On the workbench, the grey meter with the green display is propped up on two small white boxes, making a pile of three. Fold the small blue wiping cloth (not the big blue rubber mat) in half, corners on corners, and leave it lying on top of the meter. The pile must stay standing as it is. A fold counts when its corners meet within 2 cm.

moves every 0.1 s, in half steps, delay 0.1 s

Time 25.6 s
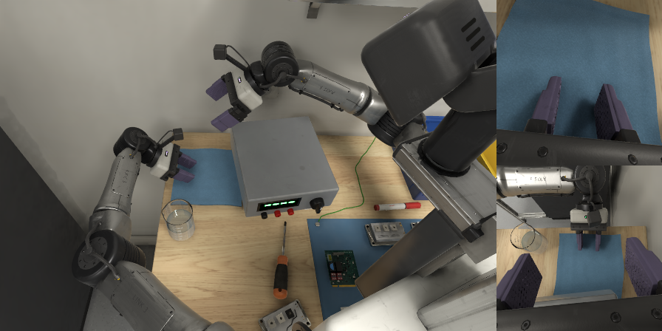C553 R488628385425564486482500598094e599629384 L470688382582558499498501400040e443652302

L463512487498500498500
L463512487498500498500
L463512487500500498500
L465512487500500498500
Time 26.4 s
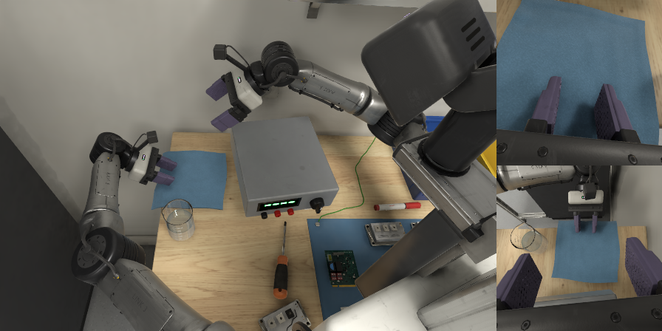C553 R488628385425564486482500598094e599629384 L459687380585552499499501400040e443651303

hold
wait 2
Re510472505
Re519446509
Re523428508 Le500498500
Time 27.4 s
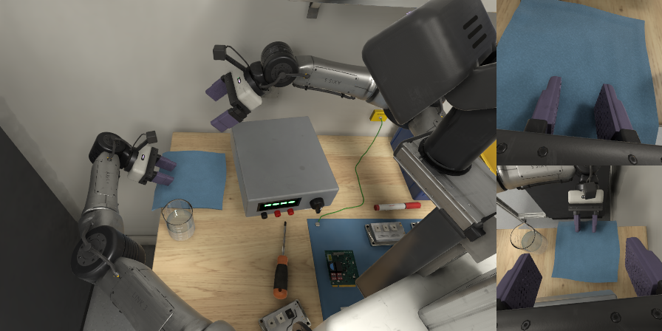C553 R488628385425564486482500598094e603613386 L458687380585552499498501400040e444650303

Re505434492
Re501430488
Re499444488
hold
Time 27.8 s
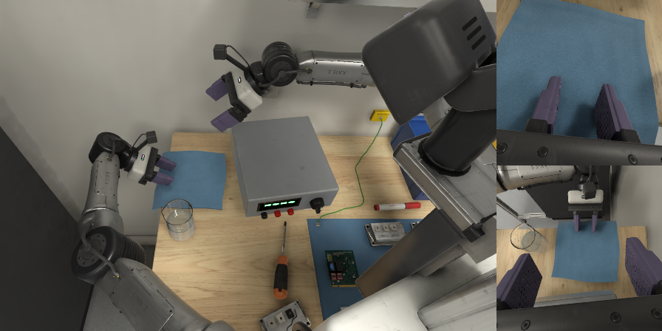C553 R488628385425564486482500598094e605599384 L458688380585552499498501400040e443650303

hold
hold
R499516492501502488494
R497532486502504478487 L500512496498498500500
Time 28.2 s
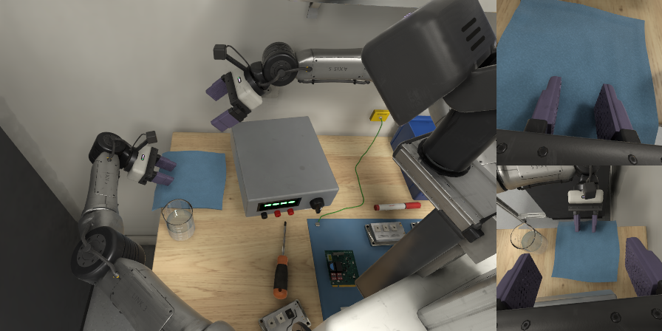C553 R488628385425564486482500598094e605595383 L458687380585552499498501400040e443650303

R495542482502506470500e461468483 L498510498
R497548482503506468479e452468480 L498510498500500500500
R497548482503506466500 L500510498500500500500
R497546482503506466478 L500510498500500498500
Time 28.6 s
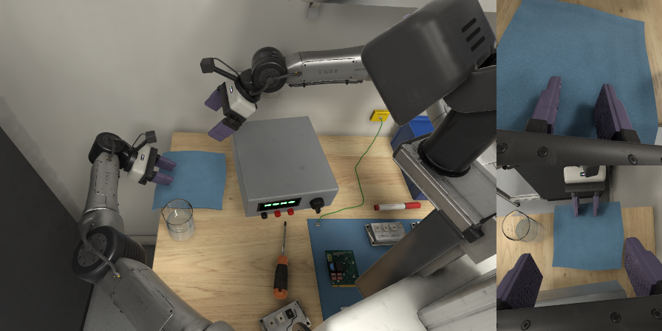C553 R487636382438577490486502599088e597590380 L458687380586551499499500400040e444650304

R497544482503508464500 L500510500
R499546484503508464489
R499546482503506466500 L500510500
R499544482503506466493
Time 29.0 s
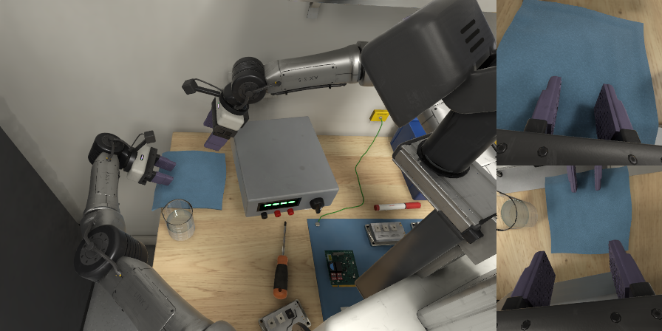C553 R487646378459591494491503600059e586587376 L458687380587550499499500400040e444651304

R499544482505506465500
R497546482503506466492
R499550482503506464500 L500510498500498500500
R499552484503506466496
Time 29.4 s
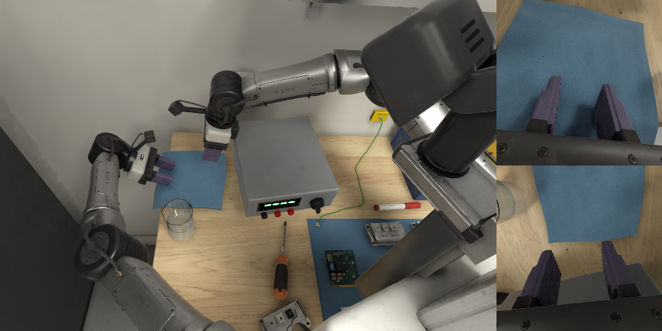C553 R486656374485599498497502600044e570590369 L458687380587550499499500400040e445651304

R499558486504506470500
R499564490502504476500
R502570496501502482500
R502570502501500488500
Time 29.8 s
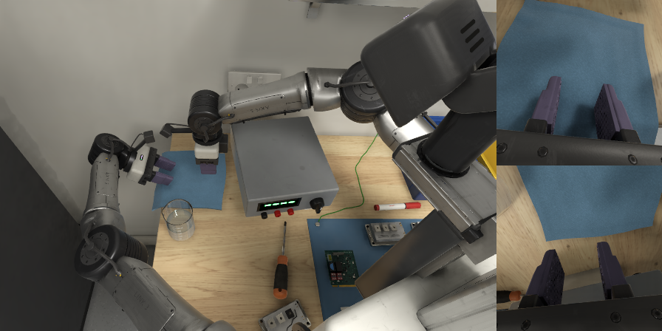C553 R486666372503600499500501600040e562595365 L458687380587549499499500400040e445651304

R502560502501500492500e482552499
R502546502502500494500
R502526502
R500510500
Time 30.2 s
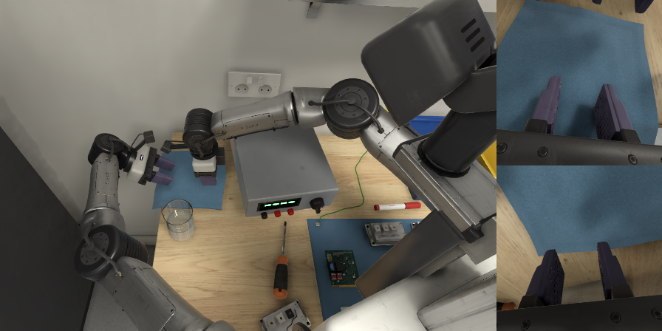C553 R486679373510599500501500600040e558605364 L458687380587549499499500400040e445651304

hold
hold
R501514510
R500528522
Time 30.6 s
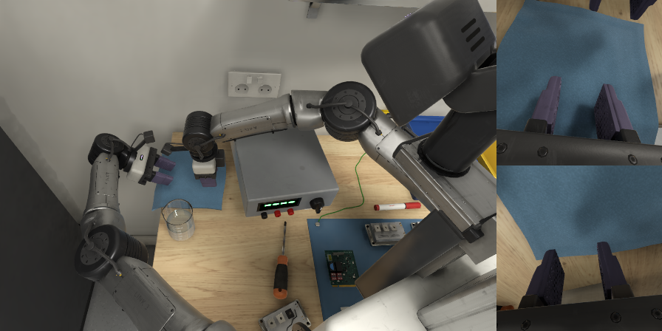C553 R486681373511599500501500600040e557607364 L458687380587549499499500400040e445651304

R498538528
R498536526e494544500
R498534520e498542500
R499530514e500538502
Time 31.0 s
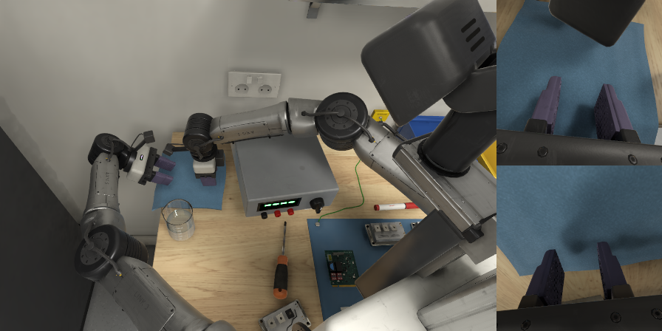C553 R485688379511599500501500600040e556615364 L458687380587549499499500400040e445651304

R498526506e500526498
R500522502e498518498
R502512500e498504498
hold
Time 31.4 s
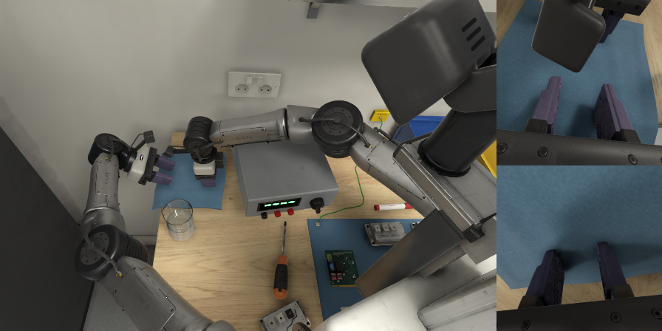C553 R485691380510599500501500600040e556618363 L458687380587549499499500400040e445650304

L502510498
hold
R504510500500500500490 L502510498500500502490
R504510500500500498490 L502510498500500502490
R504510500500500498490 L502510498500500502490
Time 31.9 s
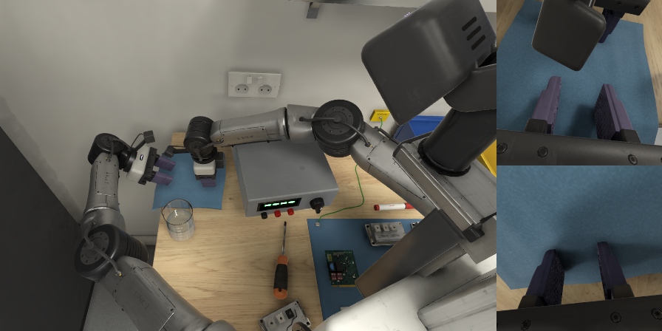C553 R485691380510600500500500600035e556618364 L458687380587549499499500400040e445650304

R502510498500500498490
R504510496500500500490 L502510496500500502490
R504510496500500498490 L502510496500500502490
R506510496500500498490 L504510498500500502490
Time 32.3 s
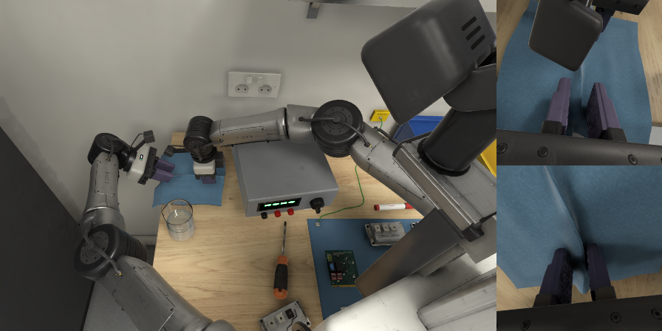C553 R485691380510600500501500600018e556618364 L458687380587550499499501400020e445650304

R504510496498500498491 L504510498498500502490
R506510496498500498494 L504510496498500502494
R506510496500500498495 L504510496500500500494
hold
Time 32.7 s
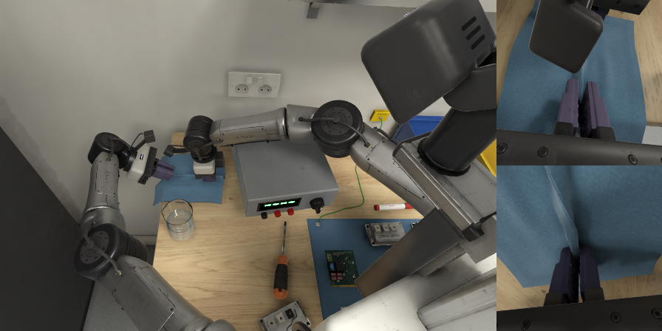C553 R485691380510599500501500600006e556618363 L458687380587550499499500400007e445650305

hold
L504510496498500502500
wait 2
R506488496 L504488496
R506464496 L502462496
R502440500500500500490 L500436498500500500490
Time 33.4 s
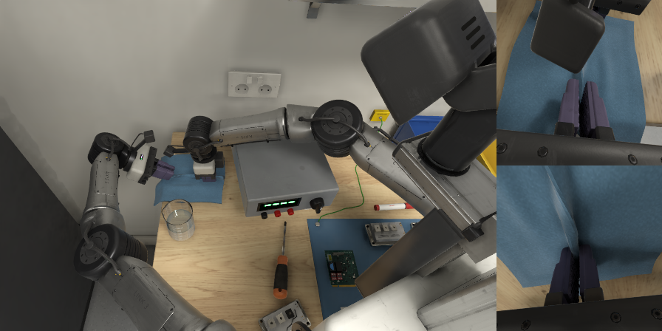C553 R485690380510599500500500600005e556618364 L458687380587550499499500400006e444650304

R498424502 L496422500
R498418502 L496416502
R502420500 L498418500
R502422500 L500418500
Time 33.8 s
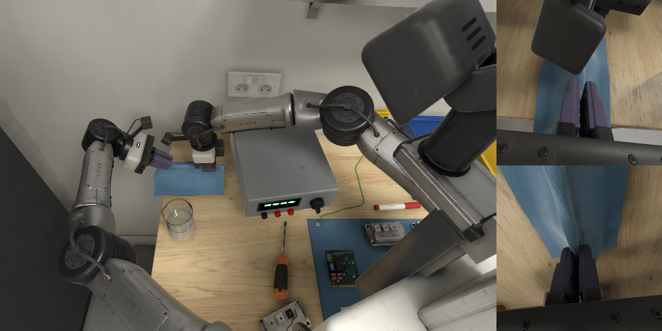C553 R485676380510599500501500600005e558609365 L458673380586550499499500400005e440645302

R502418502 L498416502
R500408504 L496406504
R500398504 L498396504
R500394504 L498390504
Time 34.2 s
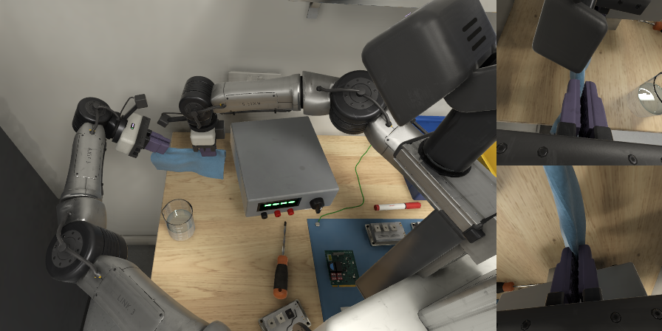C553 R485659380510599500500500600005e560599364 L458655380587550499499500400004e438638302

R500394504 L498390504
R502394506 L500392506
R511398507 L509394507
R537414513500496498500 L535412509500496500500
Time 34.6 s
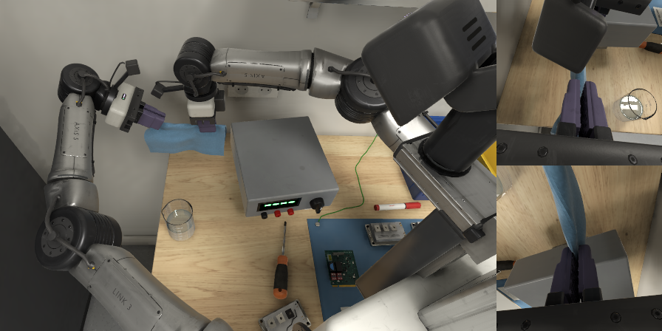C553 R486634381510599500500500600005e560587361 L459630382587550499499500400004e438625305

R566436519500494498500e564446521 L565436511500494500500
R592468523498492500500 L591466513500492500500
R604492524498490500500 L604490516500490500500
R608504523498490500500 L606502516500490500500
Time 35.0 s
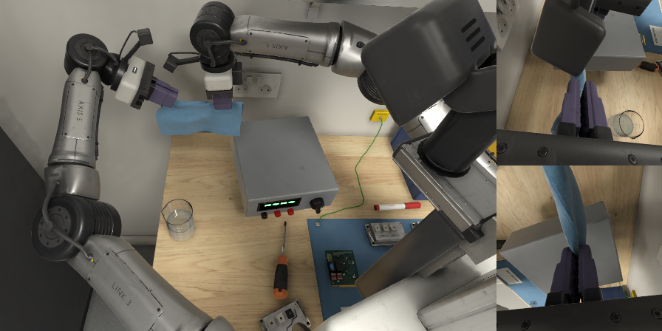C553 R497623384510599501497500600005e572579365 L470619384586550502503500400004e438623306

R606504524500490498500 L605506514500490498500e506514506
R606504524500490498500 L605504514500488500500
R606504524500490498500 L605506514500488500500
R604504524498490498500 L604506516502490500500
